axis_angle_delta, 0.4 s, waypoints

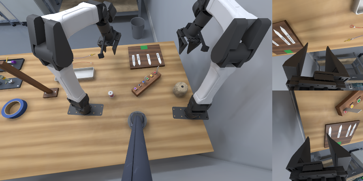R 378 -259 144, -1 23 -97, -30 93 22, 55. L 395 183 111, 24 -3 -97, 26 96 4, 59. Camera -99 2 623, 42 2 -91, 4 -100 0

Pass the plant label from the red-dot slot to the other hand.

right position: -1.2 2.3 1.7; rotation: 0.51 -0.37 0.77 15.2; gripper: 4.6
left position: -2.4 -7.6 0.7; rotation: -0.24 -0.70 -0.67 14.4; gripper: 5.2
